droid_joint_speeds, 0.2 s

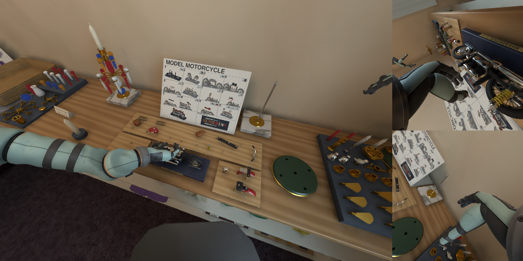R joints -18 90 56 114 123 -101 52, 377 -455 1149, 0 0 -100, 100 0 0, 81, tips 13 -10 103, 18 89 104, 3 90 105. L joints 81 66 -108 130 -24 -37 45, 437 84 901, 87 -20 -46, 26 96 8, 22, tips 13 -22 104, 20 -57 105, 5 -57 105. Torso joints 243. Base. Head -2 44. Camera 138 -3 1363, 62 -2 -78, -3 -100 0

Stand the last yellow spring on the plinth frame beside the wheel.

[0.00, -0.01, 0.02, 0.01, 0.01, -0.01, 0.01, 0.00, 0.000, 0.000, 0.000, 0.000, 0.000, 0.000, 0.000, 0.000, 0.000, 1.07, -0.91, -0.29, -0.45, 2.28, 0.14, -0.03, 0.72, 0.000, 0.000, 0.000, 0.000, 0.000, 0.000, 0.000, 0.000, 0.000, 0.000, 0.000, 0.000, 0.00, 0.00, 0.00]
